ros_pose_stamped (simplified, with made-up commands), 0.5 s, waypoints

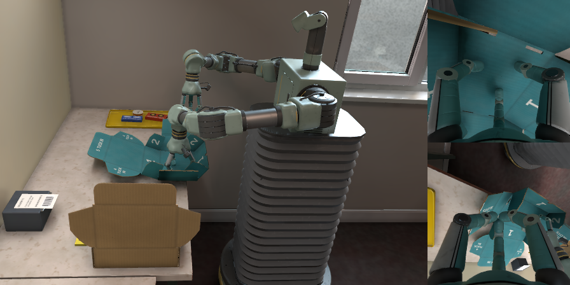R 447 -245 938, 1 18 -98, 2 98 18, 3, tips 0 -11 141, 8 5 142, -7 4 141. L 503 3 796, 1 -1 -100, 66 75 0, 64, tips 0 39 145, 33 -18 144, -37 -20 145. Base. Camera 547 1366 1627, -12 -88 -46, -99 9 8
right_pose: {position: {x: 0.4470, y: -0.2451, z: 0.9380}, orientation: {x: 0.010, y: 0.996, z: 0.089, w: 0.002}}
right_gripper: {position: 0.0026}
right_thumb: {thumb_x: 0.0000, thumb_y: -0.0109, thumb_z: 0.1413}
right_index: {index_x: 0.0080, index_y: 0.0046, index_z: 0.1417}
right_middle: {middle_x: -0.0066, middle_y: 0.0043, middle_z: 0.1408}
left_pose: {position: {x: 0.5028, y: 0.0030, z: 0.7957}, orientation: {x: 0.350, y: 0.937, z: -0.003, w: 0.005}}
left_gripper: {position: 0.0635}
left_thumb: {thumb_x: 0.0000, thumb_y: 0.0390, thumb_z: 0.1449}
left_index: {index_x: 0.0334, index_y: -0.0184, index_z: 0.1443}
left_middle: {middle_x: -0.0370, middle_y: -0.0201, middle_z: 0.1450}
base: {forward: 0.0000, left: 0.0000, turn_left: 0.000}

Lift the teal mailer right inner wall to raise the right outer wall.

right_pose: {position: {x: 0.4477, y: -0.2444, z: 0.9372}, orientation: {x: 0.010, y: 0.996, z: 0.087, w: 0.000}}
right_gripper: {position: 0.0221}
right_thumb: {thumb_x: 0.0000, thumb_y: -0.0191, thumb_z: 0.1460}
right_index: {index_x: 0.0164, index_y: 0.0094, index_z: 0.1456}
right_middle: {middle_x: -0.0161, middle_y: 0.0091, middle_z: 0.1457}
left_pose: {position: {x: 0.5005, y: 0.0061, z: 0.7822}, orientation: {x: 0.350, y: 0.937, z: -0.002, w: -0.001}}
left_gripper: {position: 0.0737}
left_thumb: {thumb_x: 0.0000, thumb_y: 0.0451, thumb_z: 0.1464}
left_index: {index_x: 0.0388, index_y: -0.0217, index_z: 0.1465}
left_middle: {middle_x: -0.0391, middle_y: -0.0226, middle_z: 0.1460}
base: {forward: -0.0001, left: 0.0000, turn_left: 0.000}
